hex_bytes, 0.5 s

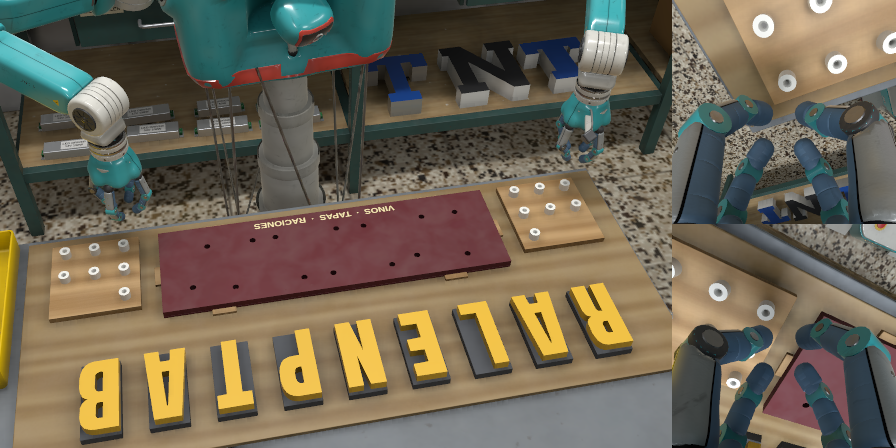R -357 1000 991, -1 100 1, 99 1 -15, 26, tips 0 -20 123, 20 0 123, 0 20 123, -20 0 123. L 438 1006 1139, 0 100 1, -83 0 -56, 26, tips 0 20 123, 19 0 123, 0 -19 123, -19 0 123. Base. Camera 1115, 0 73 69, 100 0 0

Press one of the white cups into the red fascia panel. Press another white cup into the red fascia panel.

7A77A98D0800802856CA48008008008008008008008008008008008008108308A1800800800CB5800800800800800800800800800800800800800800800
